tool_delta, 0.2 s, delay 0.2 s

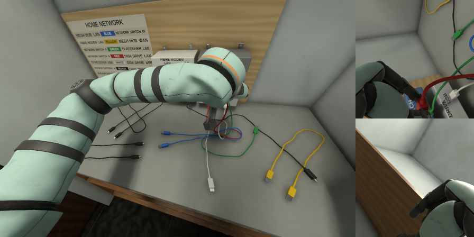R 304 -113 220, -11 -9 99, -47 -87 -13, 16, tips 13 20 105, 12 60 105, 5 36 62. L 127 226 310, -10 68 72, -99 -1 -13, 4, tips 12 -28 105, 14 -49 106, 6 -38 53. Base. Head 17 27. Camera 414, -6 70 71, 100 9 0

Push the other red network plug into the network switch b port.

R500500500500500500501t500500500i500500500m500500500 L499442529532500529496t502487496i501515495m500500500 B500500500
